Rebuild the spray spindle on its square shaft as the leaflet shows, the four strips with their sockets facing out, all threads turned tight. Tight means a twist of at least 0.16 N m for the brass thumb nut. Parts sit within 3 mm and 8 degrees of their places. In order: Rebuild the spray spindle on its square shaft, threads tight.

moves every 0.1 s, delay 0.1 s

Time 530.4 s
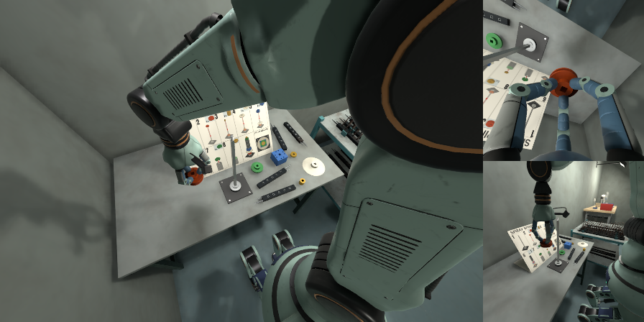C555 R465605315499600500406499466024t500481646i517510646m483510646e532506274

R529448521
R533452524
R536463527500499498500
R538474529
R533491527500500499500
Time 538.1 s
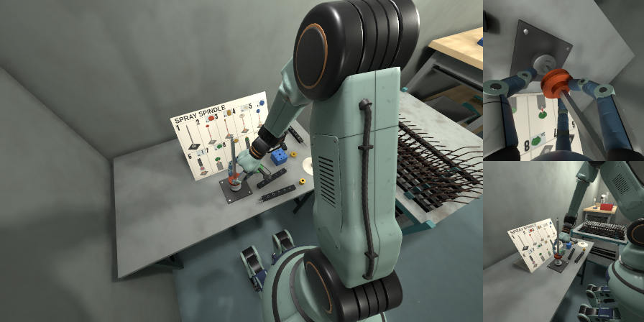C555 R494655335449584481421445471046t500446646i514509645m480510647e533523309

R502530500
R501518500500500500500
R501509500
Rm504497498
Ri495496497
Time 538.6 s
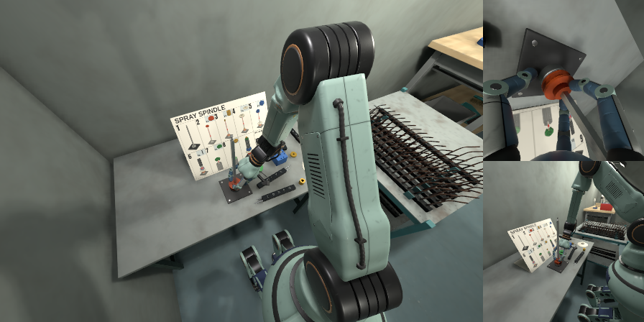C555 R494665336448583481422445471048t500446646i514511645m480513647e531532318

Rm505495499
Ri503502499m496502500
Ri504502499m496502499
Rm496501499
Ri504500499m494500500
Ri505500499m491500501
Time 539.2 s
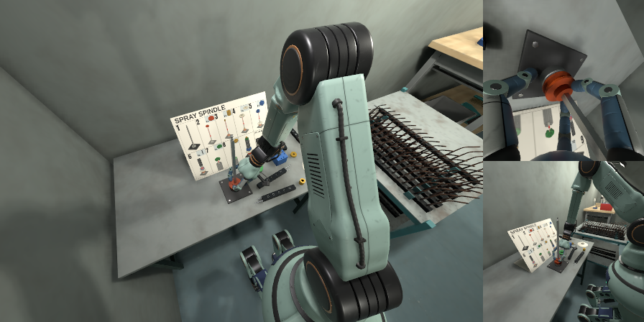C555 R494665335449584481421445471052t500446646i516513643m478516645e531532318

Rt500498501i506499500m489500502
Ri508501501m489499502
Rt500496501i508504502m494502501
Rt500495501i507506502m501503500
Rt500494501i506506502m503503500
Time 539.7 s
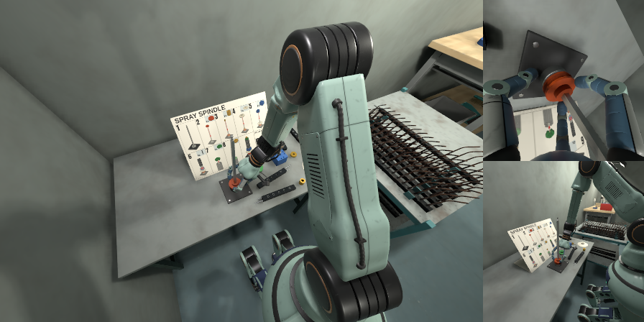C555 R494666335450584481421446471064t500447647i526515644m466517647e531532318

Rt500493500m504501500
Rt500493499i502502500
Rt500492498
R501502500t500503500i499497502m504496500
R506498502t500511500i499497502
R514493505t500512500
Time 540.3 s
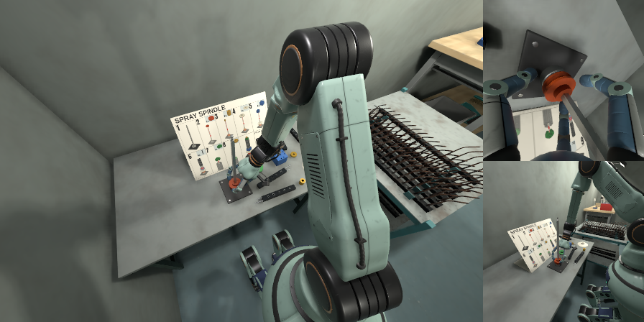C555 R494666335450584481421446471066t500446646i530519645m471518647e531532318

R528485510500500500500t500512500i496497500m501499500
R542478514501499498500t500512500i497498500
R553477513503499493500t500512500
R559481510504498488500t500502499i494497498m505497498
R561487506506498483500t500504500i499500500m501500500
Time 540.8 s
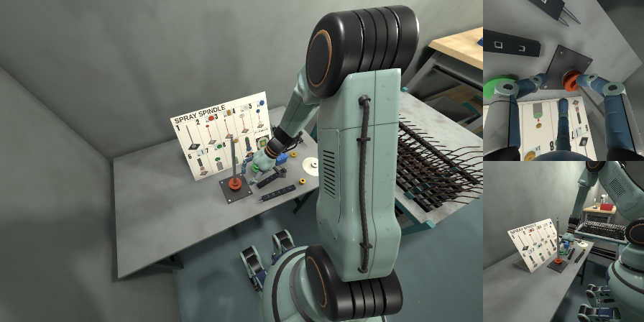C555 R512657340453587482419450469048t500466647i527516647m473515647e540525313

R564493503508497479500t500504499i495497498m505497498
R564499500509497477500t500509498i491495497m509495497
R563505500509497478500t500501501i502501501m498501501
R562512501508497482500t500498501
R558518501505497487500
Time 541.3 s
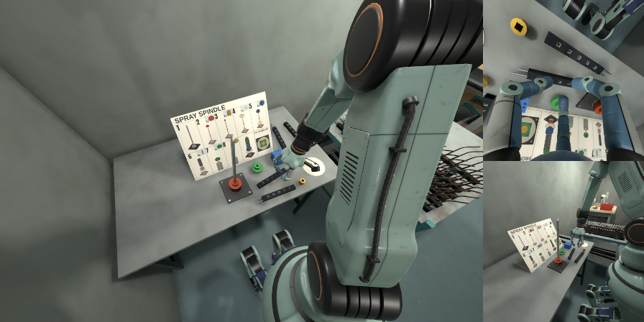C555 R548655342487599495409486461032t500473645i519512644m480511645e547518305

R546524500503498492500m497502500
R532526500
R518521500i501500500
R508515499
R502508499
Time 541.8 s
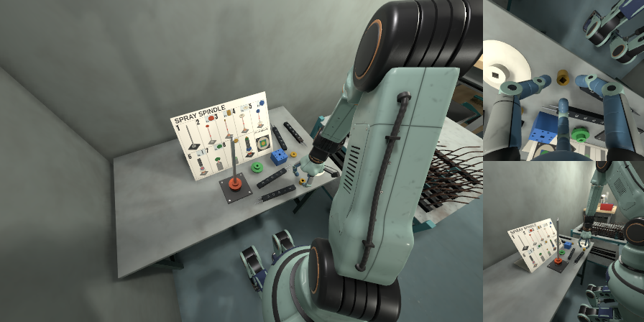C555 R570666343499600500409499458044t500469646i526515647m474515646e555524313

hold
hold
hold
hold
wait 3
R500503500t500505500i495497500m504498500
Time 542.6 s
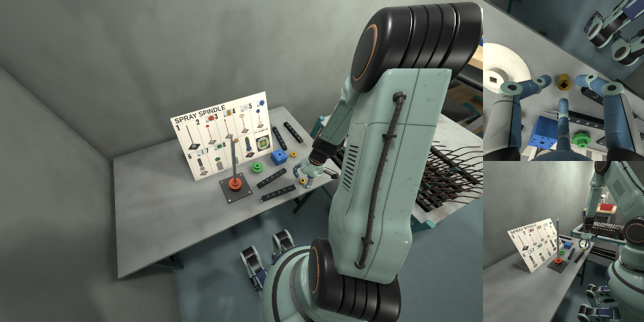C555 R571668343499600500409499458045t500470646i526515647m474515646e556525314

R500505499
R500506499500499499500t500505500i495497500m504498500
R500507499t500505500i495497500m504498500
R500507500t500505500i495497500m504498500
R500505500t500505500i495497500m504498500
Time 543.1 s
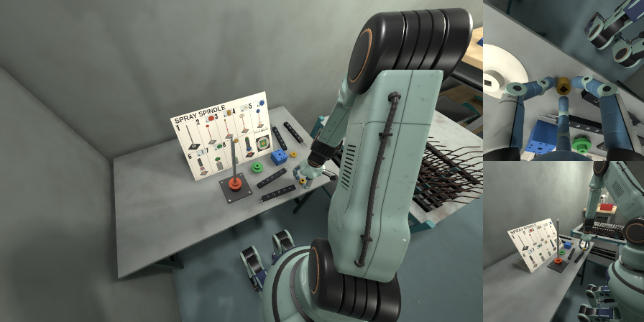C555 R571671342500600500410500457031t500477646i520511647m479513646e556527316

Rt500505500i495497500m504498500
R500501500t500505500i495497500m504497500
Rt500505500i495497499m504497500
R500500500t500501500i498499499m501499500
Rt500504498i492495496m507496497
Rt500509495i486492492m513493493
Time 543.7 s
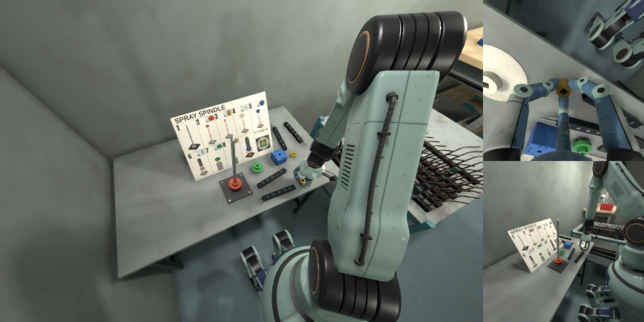C555 R571672342500600500410500457021t500483647i515509648m482510647e556528317

Rt500513493i482490489m517491490
Rt500512494i483491490
R500499500m516491491
R500493500t500509496i485493492m513492493
R499484500t500507497i488495494m511494495
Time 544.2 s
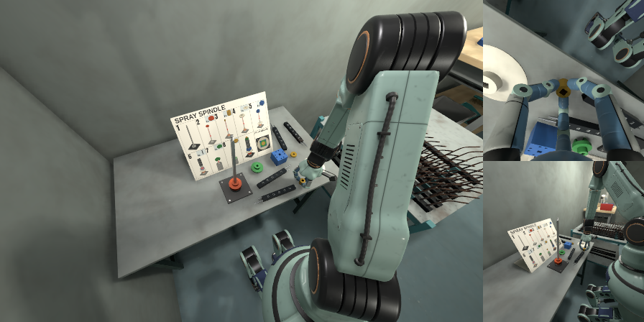C555 R571672342500600500410500457018t500484646i514507646m484510646e556528317

R496468500
R492454501t500508496i487495493m512494494
R485446502t500509496i486494493m514493493
R479442502499499500500t500511495i484493492m516492492
R475440503499498500500i483492491m516491491
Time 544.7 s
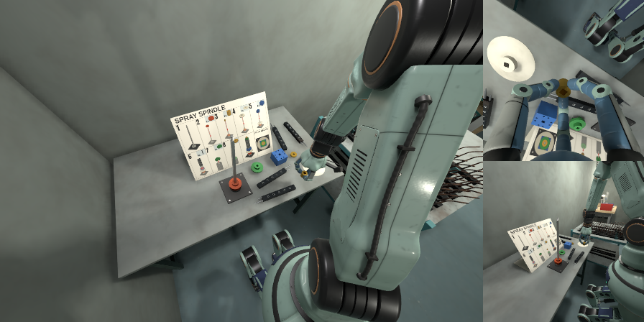C555 R567653343500600500410500457018t500484646i514508646m483510646e551516302

R472441503500497500500
R470443503500497500500
R468444503499497501500
R465445502499497501500
R463446502499496500500
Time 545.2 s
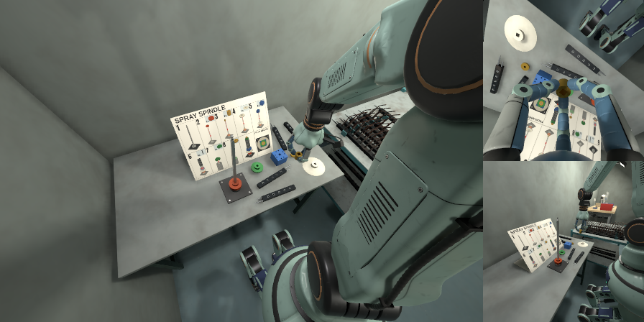C555 R551621344501600501412501453018t500484646i514508646m483509646e544505276

R461448501499496500500
R459450501500497501500
R457451499500497501500
R455454498499496501500
R451458496499496501500
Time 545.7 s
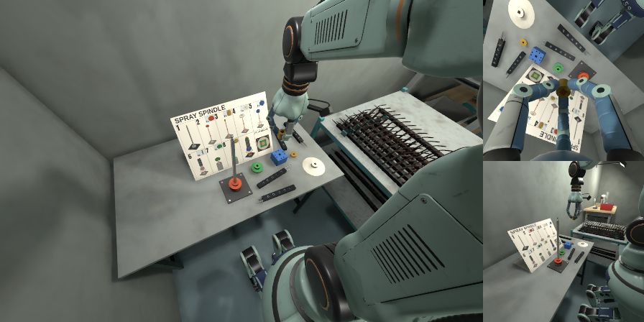C555 R530592343502600501415502448018t500484646i514508646m483509646e544502262

R447463494500497501500
R445475490500497501500
R446488487i483493491m517492491
R457505488499498502500
R470518491
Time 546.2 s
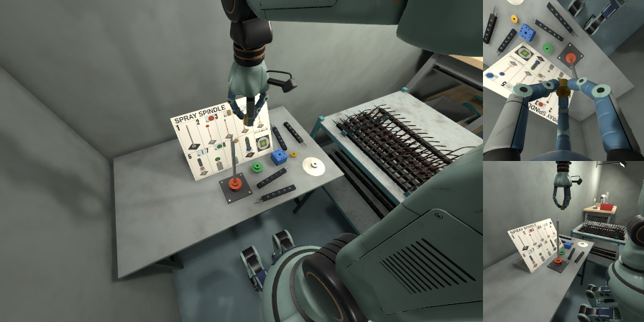C555 R502576338502600501418502443018t500484646i514508646m483509646e545502264

R483519494
R493513497
R498506499
R500502500
R500501500
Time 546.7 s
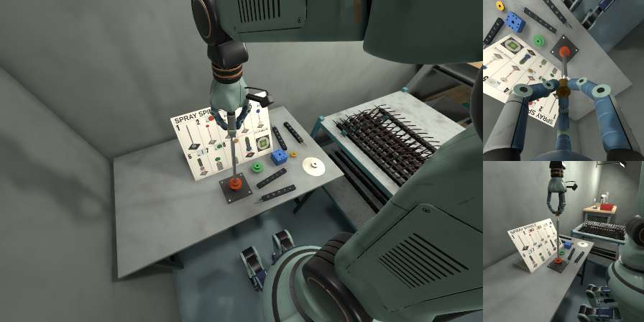C555 R494583335501600500419501442018t500484646i514508646m483510646e543503267

R500500500500499500500
hold
hold
R500500500
R500502499
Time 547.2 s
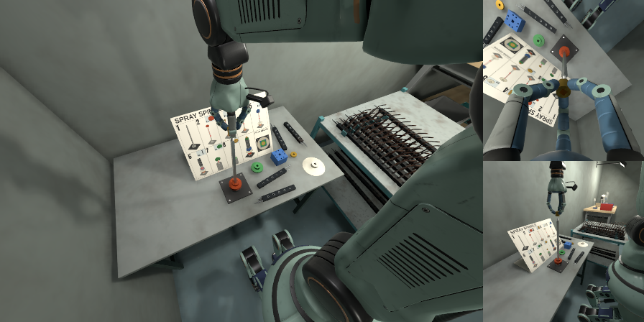C555 R494583335501600500419501441018t500484646i514508646m483510646e543503267

R500505498
R500505498
R500505499
R500505500
R500506500
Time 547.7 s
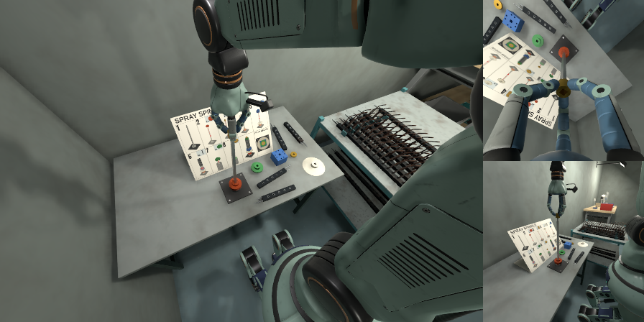C555 R494586335501600500419501441018t500484646i514508646m483510646e543503267

R500506500
R500505500
R500505500
R501506500
R501506500
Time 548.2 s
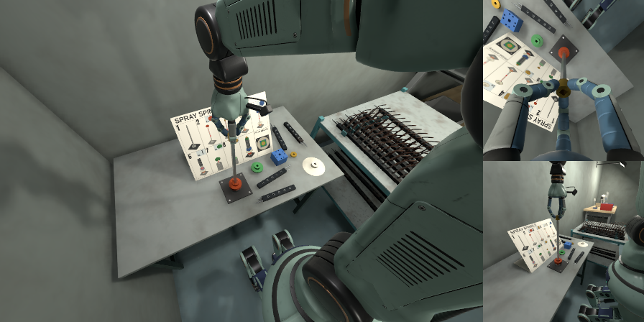C555 R494589335501600500419501441018t500484646i514508646m483510646e543503267

R500505500
R499505500
R500505500
R500506500
R500506500i483494491m518492490
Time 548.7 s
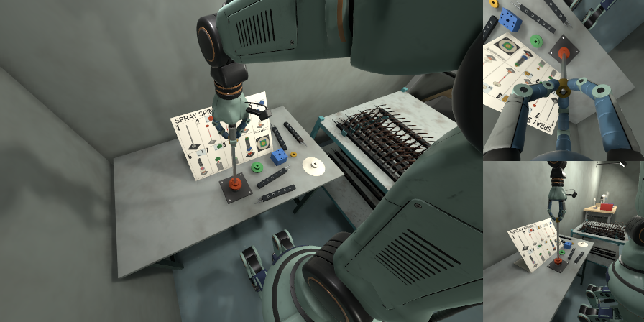C555 R494592335501600500419501441018t500484646i514508646m483510646e542503268

R500505500
R500504500
hold
hold
hold
Rt500496499i489496495m511495495
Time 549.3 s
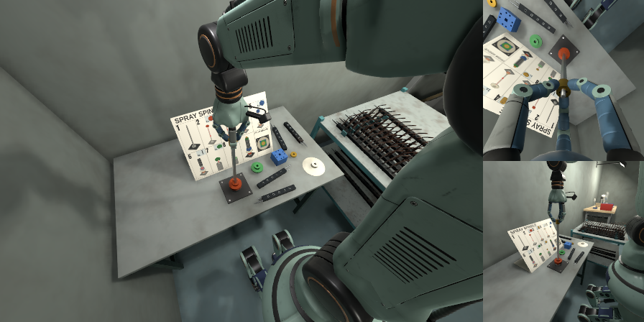C555 R494594335501600500419501441018t500484646i514508646m484510646e542503269

Rt500492501
Rt500488503
R501500500t500488503
Rt500488502
Rt500488502i491496496
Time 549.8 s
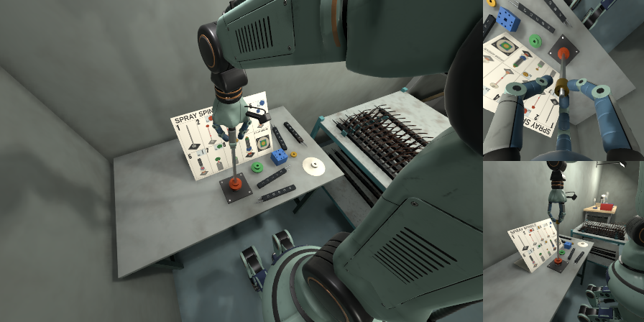C555 R494594335500600500419501441026t500470649i512508646m485510646e542503269

Rt500488501m509495495
Rt500489501
hold
hold
hold
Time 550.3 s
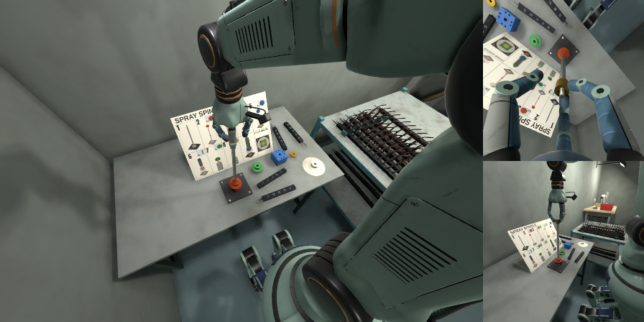C555 R494594335500600500419500441036t500455650i512508646m485510645e542503269

R502502501497500504500
R503505502493500508500
R504508502491500512500
R504511502490500514500
R505514502489501515500
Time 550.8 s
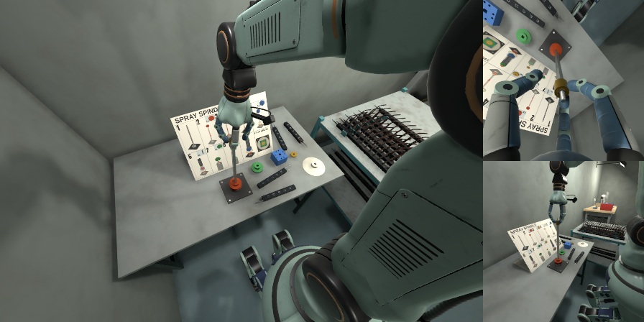C555 R494596335487599490420483442036t500454650i512508646m485510645e541503270

R504516502489501515500
R504517502490500515500
R504519502490500514500
R504522502492500511500
R503526502494500508500
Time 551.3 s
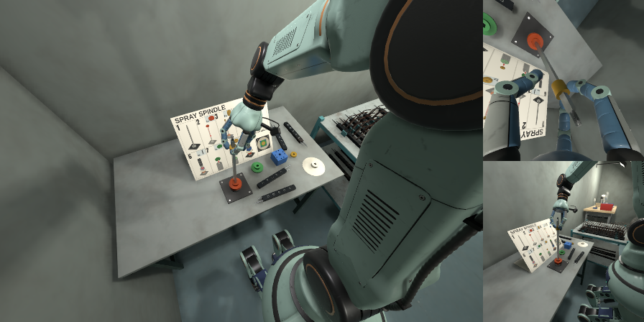C555 R494605335461588471429452449036t500454650i511509646m485511645e539506280

R503534501497500505500
R503543501
R503547501
R502547500
R502548500
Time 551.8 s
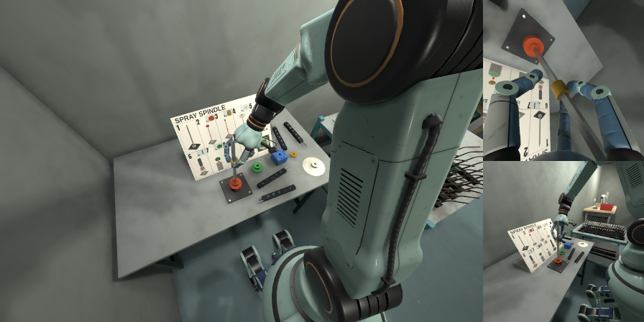C555 R494626335456584468432445451036t500454650i510509646m485511646e536512294

R503548500
R502547501
R502547500
R502544500
R502538500
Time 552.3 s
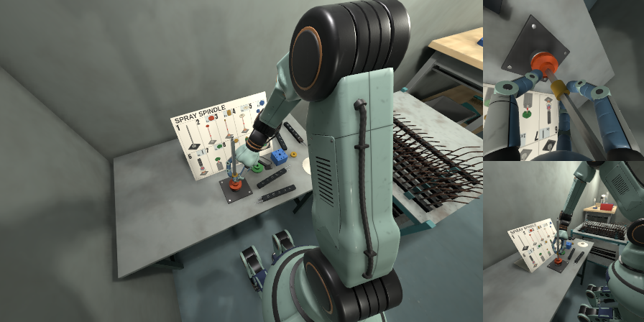C555 R494651335456584468432445451036t500454650i510508646m484511646e532524310

R503528500
R503517500
R502509500t500493498m508495496
Ri495496497m507493496
Rt500492498
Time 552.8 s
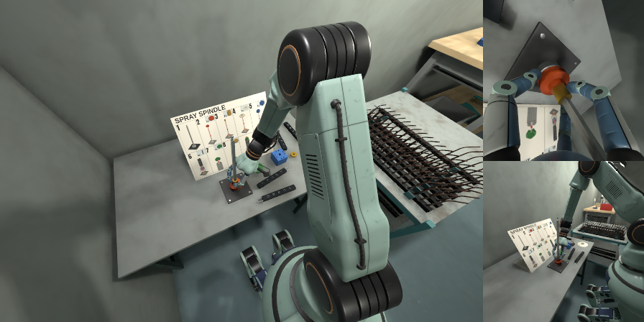C555 R494662335456584468432446451038t500450649i509508645m485513646e530532317

Rt500491498m506492496
Rt500490498i504502499m497502499
Ri504502500
Rm497502499
Rt500499500i504502499m496502499
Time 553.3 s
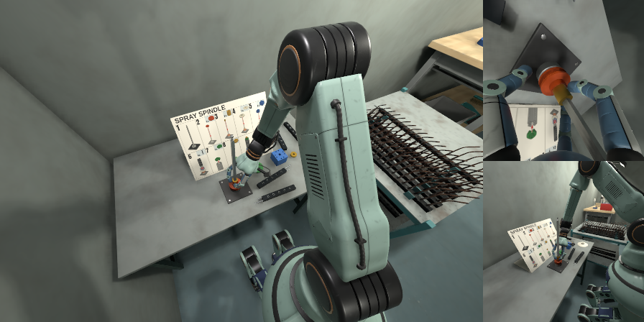C555 R494662335456584468432446451052t500437646i512510645m482515645e530532317

Ri504502499m496501499
Rm495502500
Rt500499500i506502501m493502502
Ri507502502m494501502
Ri508502502m496500502
